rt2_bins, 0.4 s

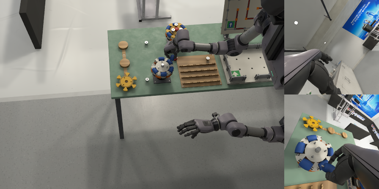R 469 -385 961, -27 11 -96, 82 -49 -29, 11, tips 14 28 124, 22 64 125, 5 45 63, -12 42 56, -28 39 51. L 484 216 1096, 72 25 -65, -69 13 -71, 96, tips 15 12 123, 26 -105 124, 5 -106 125, -16 -106 122, -40 -102 103. Base. Camera 781 836 2556, -5 -51 -86, -100 8 1

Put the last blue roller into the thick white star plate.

0 199 131 127 134 146 102 255 128 128 128 128 128 128 128 128 128 128 128 128 128 128 128 128 128 128 128 128 128 0 128 128 128 128 128 128 128 128 128 128 128 128 128 128 128 128 128 128
